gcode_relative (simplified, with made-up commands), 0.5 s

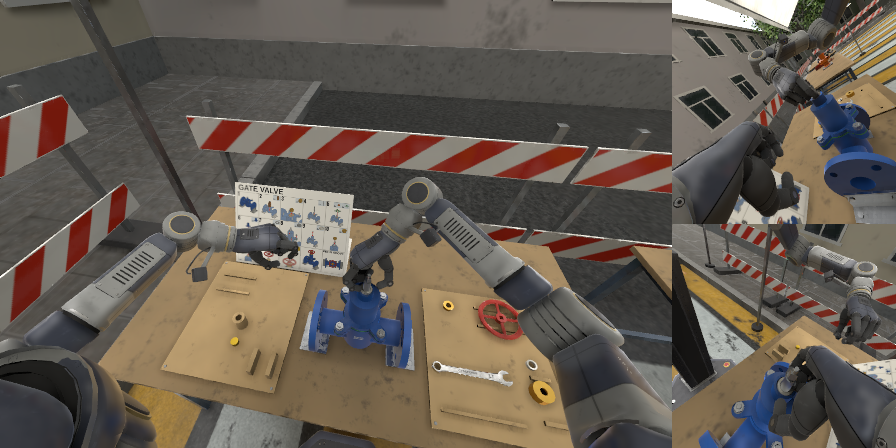R 428 -8 1001, -33 -11 -94, -30 95 0, 19, tips 17 23 107, 17 71 108, 6 43 74, -10 40 66, -22 39 60. L 479 202 997, 17 -42 -89, -33 83 -45, 13, tips 18 -27 107, 17 -67 107, 6 -43 74, -10 -40 66, -22 -39 59. Base. Camera 114 15 1515, 70 12 -70, 17 -99 0

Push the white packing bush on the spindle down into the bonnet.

T1 G91 G1 X-1.5 Y4.9 Z1.4 A0.0 B0.0 C0.0 S19.1
T1 M100 (thumb) 0.0 -1.2 -0.5
T1 M100 (index) -0.2 0.7 -0.8
T2 G91 G1 X0.0 Y0.0 Z0.0 A0.0 B0.0 C0.0 S13.4
